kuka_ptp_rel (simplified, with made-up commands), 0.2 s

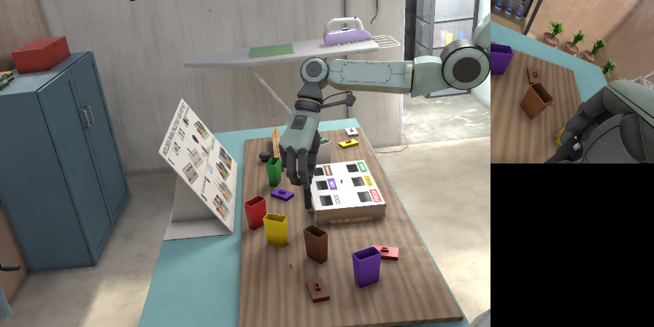R joints 26 37 58 36 -83 -73, 705 -170 156, 1 0 -100, 69 72 1, 17, tips 20 38 148, 30 76 150, 7 72 150, -13 51 68. Torso joints 782. Base. Camera 986 843 724, -12 -89 -44, -97 19 -12

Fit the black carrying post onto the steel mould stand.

PTP_REL {A1 4.04, A2 1.34, A3 -1.32, A4 0.96, A5 -5.63, A6 -8.28}
GRIP(2.6)
